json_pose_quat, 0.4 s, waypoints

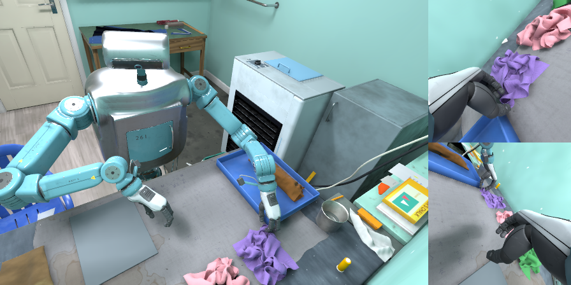R 499 -107 100, 11 8 -99, 81 57 14, 45, tips 15 17 125, 21 77 126, 4 77 126. L 665 228 38, 3 0 -100, -99 14 -3, 26, tips 15 -26 124, 21 -67 125, 4 -67 126. Base. Camera 945 -253 814, -62 46 -64, 53 84 9
{"right": {"position": [0.499, -0.107, 0.100], "rotation": [0.032, 0.462, 0.884, 0.062], "gripper": 0.045, "thumb": [0.015, 0.017, 0.125], "index": [0.021, 0.077, 0.126], "middle": [0.004, 0.077, 0.126]}, "left": {"position": [0.665, 0.228, 0.038], "rotation": [0.010, -0.655, 0.756, -0.012], "gripper": 0.026, "thumb": [0.015, -0.026, 0.124], "index": [0.021, -0.067, 0.125], "middle": [0.004, -0.067, 0.126]}, "base": [0.000, 0.000, 0.000]}

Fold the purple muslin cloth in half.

{"left": {"position": [0.665, 0.228, 0.022]}}
